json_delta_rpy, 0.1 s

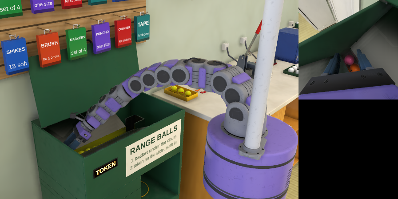R 796 172 953, 47 57 -67, 76 -64 0, 53. Base. Camera -182 1231 1850, 42 -81 -42, -89 -46 1

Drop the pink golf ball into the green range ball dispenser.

{"arm": {"position": {"x": -6.9, "y": -10.4, "z": 17.4}, "rotation": {"roll": 0.0, "pitch": -0.1, "yaw": -0.1}, "grip": 0.65}}
